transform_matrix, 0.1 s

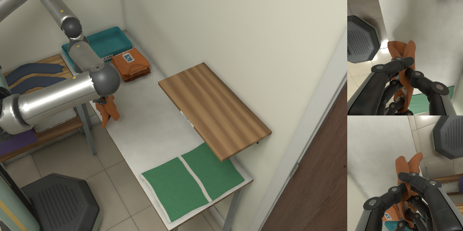R 460 -42 1004, 19 5 -98, -96 23 -17, 1, tips 0 -4 143, 23 -3 144, 0 14 148, -23 2 146. L 481 57 1001, 15 -7 -99, 96 -21 17, 4, tips 0 7 144, 23 6 143, 0 -14 147, -23 -1 146. Base. Camera 197 -1052 2130, 33 53 -78, 85 -52 1
right matrix: -0.216 -0.958 0.190 0.460 -0.972 0.230 0.053 -0.042 -0.095 -0.173 -0.980 1.004; gripper: 0.001; thumb: 0.000 -0.004 0.143; index: 0.023 -0.003 0.144; middle: 0.000 0.014 0.148; ring: -0.023 0.002 0.146
left matrix: 0.215 0.965 0.153 0.481 0.976 -0.206 -0.075 0.057 -0.041 0.165 -0.985 1.001; gripper: 0.004; thumb: 0.000 0.007 0.144; index: 0.023 0.006 0.143; middle: 0.000 -0.014 0.147; ring: -0.023 -0.001 0.146
base: 0.000 0.000 0.000

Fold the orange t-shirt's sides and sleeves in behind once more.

right matrix: -0.323 -0.934 0.152 0.455 -0.941 0.334 0.050 -0.038 -0.098 -0.127 -0.987 1.018; gripper: 0.000; thumb: 0.000 0.005 0.138; middle: 0.000 0.003 0.144; ring: -0.023 -0.001 0.144
left matrix: 0.320 0.942 0.102 0.490 0.947 -0.314 -0.072 0.058 -0.036 0.120 -0.992 1.016; gripper: 0.000; thumb: 0.000 -0.002 0.139; index: 0.023 0.007 0.143; middle: 0.000 -0.004 0.144; ring: -0.023 0.003 0.144
